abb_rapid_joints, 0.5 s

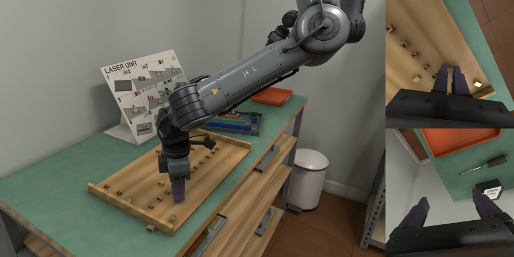R joints -9 -6 41 109 -55 -66 15, 397 -401 203, 48 -1 -88, 1 100 0, 94. L joints -26 20 38 73 -53 -50 67, 148 557 28, 0 0 -100, -78 62 0, 15. Torso joints 728. Base. Camera -256 975 499, 58 -69 -44, -76 -64 0
T_ROB_R: MoveAbsJ [-9.4,-6.3,41.1,109.3,-54.5,-65.8,15.4], vmax, fine, tool0;
T_ROB_R: g_MoveTo 94.0;
T_ROB_L: MoveAbsJ [-26.0,20.4,38.0,73.5,-53.2,-50.1,66.9], vmax, fine, tool0;
T_ROB_L: g_MoveTo 14.7;
Set_torso [728.1];
Set_base [0.0,0.0,0.0];

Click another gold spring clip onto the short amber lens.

T_ROB_R: MoveAbsJ [-9.3,-6.3,41.2,109.3,-54.7,-65.8,15.4], vmax, fine, tool0;
T_ROB_L: MoveAbsJ [-27.4,16.2,41.6,87.2,-65.4,-57.6,77.3], vmax, fine, tool0;
T_ROB_L: g_MoveTo 0.0;
Set_base [0.0,-0.1,0.0];
